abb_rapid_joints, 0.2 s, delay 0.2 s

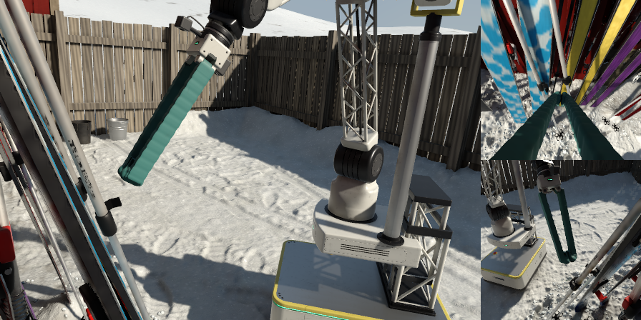R joints -60 18 99 -18 33 -147, 592 790 919, 40 36 -84, 64 -77 -3, 0. Torso joints 175. Camera 250 1428 1153, 18 -94 -27, -98 -21 6
MoveAbsJ [-60.1,17.7,99.3,-17.7,32.7,-147.1], vmax, fine, tool0;
g_MoveTo 0.0;
Set_torso [175.0];

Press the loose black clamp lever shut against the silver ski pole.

MoveAbsJ [-60.0,19.9,97.8,-18.0,31.9,-146.9], vmax, fine, tool0;
g_MoveTo 0.1;
